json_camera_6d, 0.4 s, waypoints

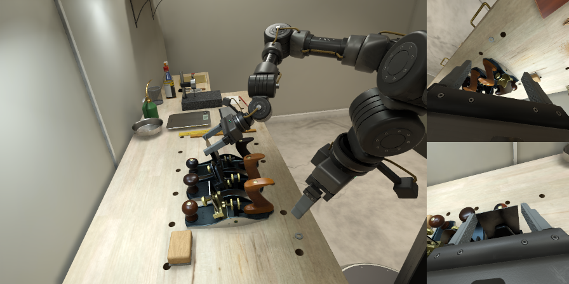R -21 5 837, -83 51 23, -8 -50 86, 88. L 202 110 490, -14 66 73, -79 37 -49, 100. Camera 543, -9 -86 -51
{"right": {"position": [-0.021, 0.005, 0.837], "rotation": [-0.557, -0.695, -0.455, -0.076, -0.502, 0.861], "gripper": 0.088}, "left": {"position": [0.202, 0.110, 0.490], "rotation": [0.600, 0.647, -0.471, -0.787, 0.374, -0.490], "gripper": 0.100}}

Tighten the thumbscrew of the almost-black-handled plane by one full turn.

{"right": {"position": [-0.026, 0.012, 0.841], "rotation": [-0.726, -0.562, -0.397, -0.079, -0.505, 0.859], "gripper": 0.088}, "left": {"position": [0.202, 0.110, 0.489], "rotation": [0.600, 0.647, -0.471, -0.787, 0.374, -0.490], "gripper": 0.100}}
